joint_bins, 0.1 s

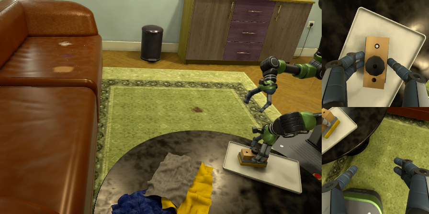R joints 9 -18 119 49 -85 62, 458 -171 595, 57 9 -82, 16 -99 0, 84, tips 0 -51 146, 12 50 147, -12 50 146. L joints -5 25 63 39 -87 62, 657 94 529, 31 -6 -95, -41 -91 -8, 51, tips 0 36 145, 12 -32 146, -12 -32 146. Torso joints 369. Base. Camera 1435 710 1284, -37 -76 -53, -92 38 9

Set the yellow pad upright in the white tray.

128 128 128 128 128 128 170 128 128 128 128 128 128 128 128 128 128 128 128 128 128 128 114 128 127 128 128 128 128 128 128 128 128 128 128 128
